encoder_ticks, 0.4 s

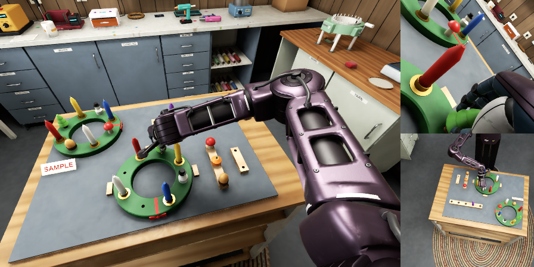R joints 92 31 -110 108 41 -61 79, 540 -39 936, 10 -5 -99, 96 26 8, 17, tips 14 24 104, 21 53 105, 4 54 106, -9 36 47, -18 35 43. Torso joints 675. Base. Head -20 46. Camera 127 -29 1401, 65 -23 -72, -33 -94 0
3097,2405,798,3275,2519,1353,2950,17,14,24,104,21,53,105,4,54,106,-9,36,47,-18,35,43,675,0,0,2048,1826,2572

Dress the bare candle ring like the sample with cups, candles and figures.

3093,2403,797,3272,2516,1354,2950,3,13,37,100,19,48,103,5,43,101,-9,36,47,-18,35,43,675,0,0,2048,1826,2572
